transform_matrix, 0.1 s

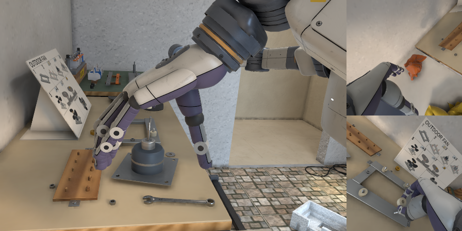R 607 -458 102, 0 1 -100, 99 17 1, 9, tips 15 31 124, 16 63 126, 6 45 62, -10 43 56, -22 42 51. L 544 315 258, 0 0 -100, -100 4 0, 96, tips 15 12 123, 21 -106 124, 4 -106 125, -13 -107 122, -28 -104 102. Base. Camera 534 639 414, -2 -95 -31, -100 0 6
right matrix: -0.166 0.986 0.004 0.607 0.986 0.166 0.008 -0.458 0.007 0.006 -1.000 0.102; gripper: 0.009; thumb: 0.015 0.031 0.124; index: 0.016 0.063 0.126; middle: 0.006 0.045 0.062; ring: -0.010 0.043 0.056; little: -0.022 0.042 0.051
left matrix: -0.044 -0.999 0.001 0.544 -0.999 0.044 0.001 0.315 -0.001 -0.001 -1.000 0.258; gripper: 0.096; thumb: 0.015 0.012 0.123; index: 0.021 -0.106 0.124; middle: 0.004 -0.106 0.125; ring: -0.013 -0.107 0.122; little: -0.028 -0.104 0.102
base: 0.000 0.000 0.000

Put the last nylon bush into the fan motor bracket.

right matrix: -0.163 0.987 0.004 0.606 0.987 0.163 0.005 -0.481 0.004 0.005 -1.000 0.090; gripper: 0.000; thumb: 0.018 0.041 0.122; index: 0.017 0.053 0.123; little: -0.021 0.042 0.050
